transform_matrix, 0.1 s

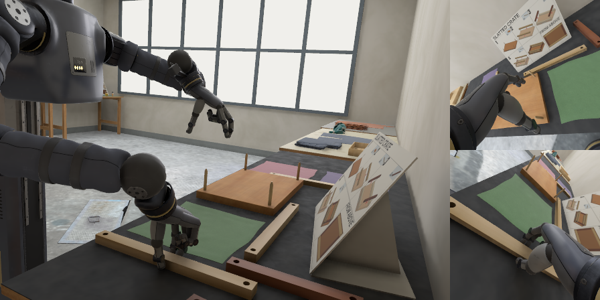R 509 -301 816, 0 0 -100, 27 96 0, 33, tips 15 23 124, 24 71 126, 7 71 125, -10 40 66, -21 39 59. L 488 66 1025, 0 0 -100, -100 0 0, 96, tips 15 12 123, 24 -105 124, 6 -106 125, -9 -40 67, -22 -39 60. Base. Camera 708 -881 1160, -17 97 -19, 98 19 8
right matrix: -0.963 0.270 0.000 0.509 0.270 0.963 0.001 -0.301 0.001 0.001 -1.000 0.816; gripper: 0.033; thumb: 0.015 0.023 0.124; index: 0.024 0.071 0.126; middle: 0.007 0.071 0.125; ring: -0.010 0.040 0.066; little: -0.021 0.039 0.059
left matrix: 0.001 -1.000 -0.001 0.488 -1.000 -0.001 0.001 0.066 -0.001 0.001 -1.000 1.025; gripper: 0.096; thumb: 0.015 0.012 0.123; index: 0.024 -0.105 0.124; middle: 0.006 -0.106 0.125; ring: -0.009 -0.040 0.067; little: -0.022 -0.039 0.060
base: 0.000 0.000 0.000

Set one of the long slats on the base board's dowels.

right matrix: -0.963 0.270 0.000 0.510 0.270 0.963 0.001 -0.301 0.000 0.001 -1.000 0.817; gripper: 0.027; thumb: 0.015 0.026 0.124; index: 0.024 0.066 0.126; middle: 0.007 0.066 0.125; little: -0.021 0.039 0.060
left index: 0.024 -0.106 0.124; ring: -0.010 -0.040 0.067; little: -0.021 -0.039 0.060
